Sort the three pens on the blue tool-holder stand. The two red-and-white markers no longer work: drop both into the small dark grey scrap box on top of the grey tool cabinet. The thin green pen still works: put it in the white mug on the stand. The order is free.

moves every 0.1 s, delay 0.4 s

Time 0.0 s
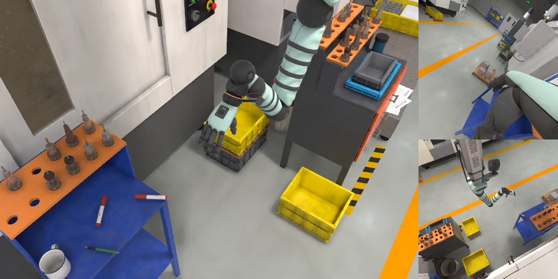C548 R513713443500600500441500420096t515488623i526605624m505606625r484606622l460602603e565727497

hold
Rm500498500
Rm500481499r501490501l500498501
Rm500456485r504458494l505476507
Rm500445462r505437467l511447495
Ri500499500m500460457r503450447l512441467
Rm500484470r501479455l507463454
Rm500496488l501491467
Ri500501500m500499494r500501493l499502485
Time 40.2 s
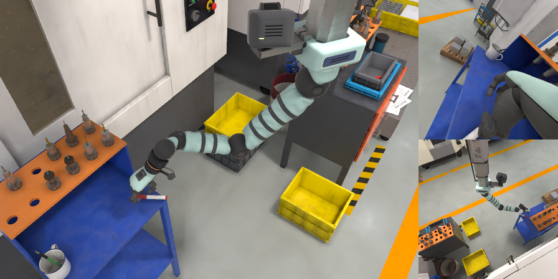C548 R437788439494600505417498444019t516523608i523570609m505543574r489540566l473538559e530759479

R497510506501489499500
R498512507500487498500
R498514510500485498500
R500514512499483498500
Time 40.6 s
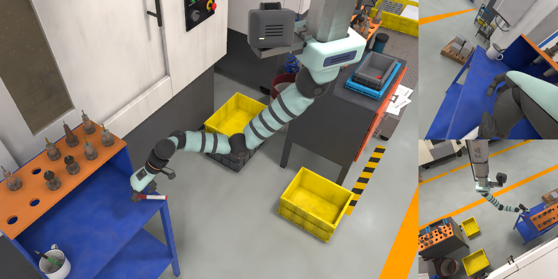C548 R437789440494600505418498442019t516523608i523570609m505543574r489540566l473538559e530759480

R502512512499482497500
R503511513499483497500
R504509511498485497500
R506508509498486497500
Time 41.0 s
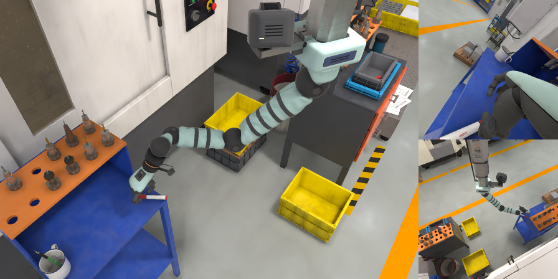C548 R436794443495600505431500427019t516523608i523570609m505543574r489540566l473538559e525754484

R504507506499487498500
R503506504499490499500
R502506502499493500500
R501506501499495500500
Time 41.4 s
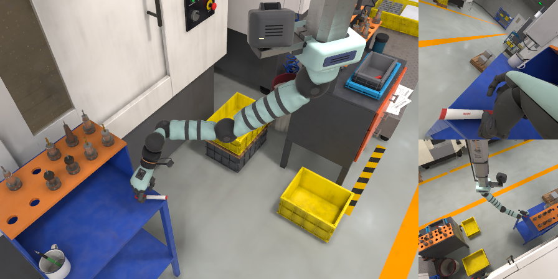C548 R437799448498600502452501412019t516523608i523570609m505543574r489540566l473538559e517747489

R500503499
R500501499500499500500
hold
R500500500
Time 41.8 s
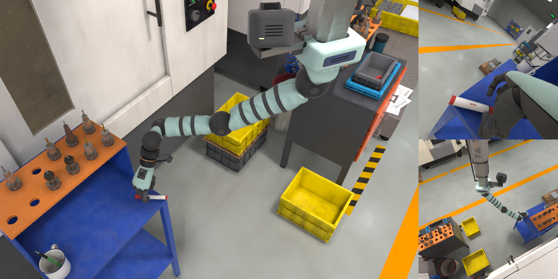C548 R439802450499600500467500405019t516523608i523570609m505543574r489540566l473538559e513741492

hold
R499504500
R499509500500501499500
R500510500
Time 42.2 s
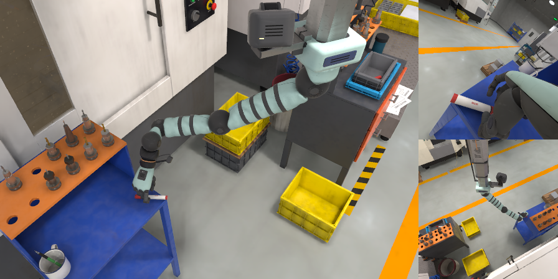C548 R439803450500600500470500405019t516523608i523570609m505543574r489540566l473538559e512739492

R500510500
R500509500
R500507500
hold
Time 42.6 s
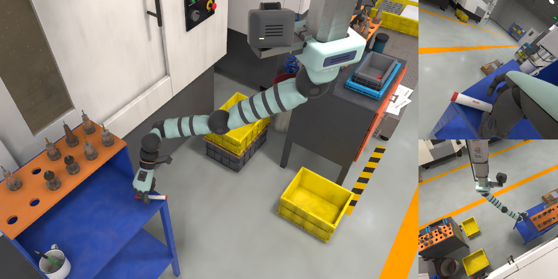C548 R439806450501600500469500405019t516523608i523570609m505543574r489540566l473538559e512739492

hold
hold
Rt500503500i500497500
Rt500505500i500496500
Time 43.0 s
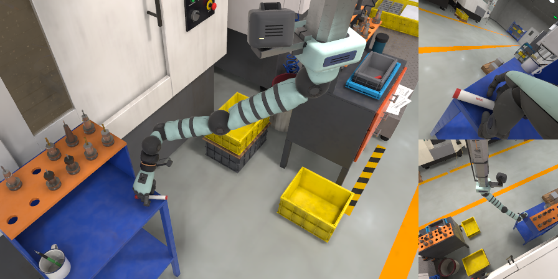C548 R439809450501600500469500405019t516523608i523570609m505543574r489540566l473538559e512739492

Ri500496500
Ri500496500
Ri500496500
Rt500501500i500496500
Rt500502500i500496500
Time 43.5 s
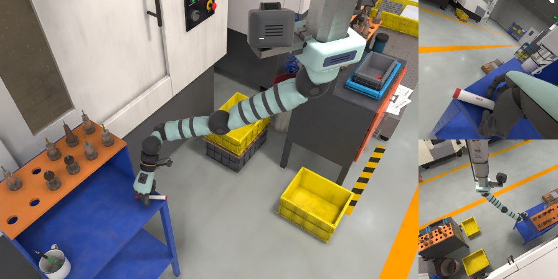C548 R439809450500600500469500405014t516526608i523567609m505543574r489540566l473538559e512739492

Rt500503500i500496500
Rt500504500i500496500
Rt500504500i500496500
Rt500501499i500499499
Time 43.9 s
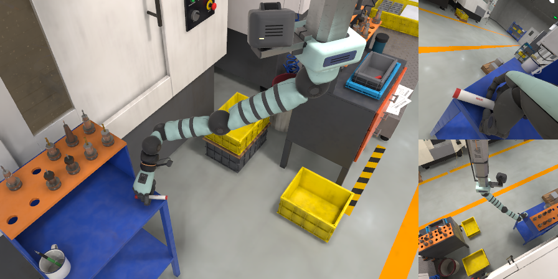C548 R439809450500600500469500405009t516528608i522562609m505543574r489540566l473538559e512739492

Rt501504497i500496497m500500498r500500498l500500498
Rt501508496i499492495m500500497r500500497
Rt501509497m500500497r500500497l500500497
R500498500500501500500t501509497i499491496m500500497r500500497
R500494500500503501500m500500497r500500497l500500498
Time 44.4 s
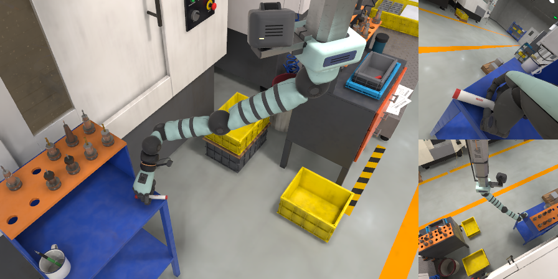C548 R439809450500600500469500405005t515531609i522559610m505543574r489540566l473538559e512739492

R501489499499507502500t502509497m500500497r500500497l500500498
R502485497499511502500m500500497r500500497l500500498
R503483494499514503500
R504482490498516504500m500500497r500501497l500501498
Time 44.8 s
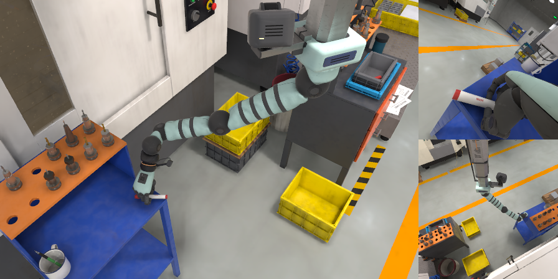C548 R439809450500600500469500405004t515532608i522558608m505543570r489541562l473538556e512740492

R508483488498516505500
R511482487497516505500
R513481487497517505500m500501498r500501499l500501499
R515480488497517505500
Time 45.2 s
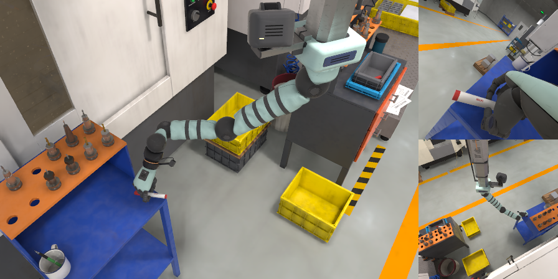C548 R439802449496600499454497411003t515532608i522557609m505543567r488541559l473538554e520749491

R518478488496517504500
R520477489496517504500m500501499r500501500l500501499
R520475490495516503500
R522475491495515502500
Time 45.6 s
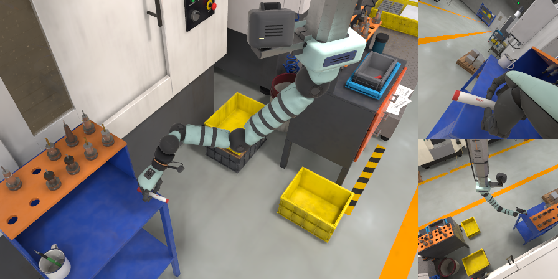C548 R443794443489599497433490426004t515532608i522557609m505544564r488542556l473539552e533761486

R518477494496513502500
R516483495496509501500
R510489497497506500500
hold
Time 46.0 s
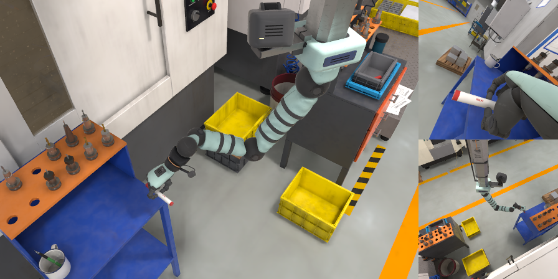C548 R452784438482598494417481447004t515532608i522557609m505545562r488543556l472540551e547769482

hold
hold
R500500500
B498500499
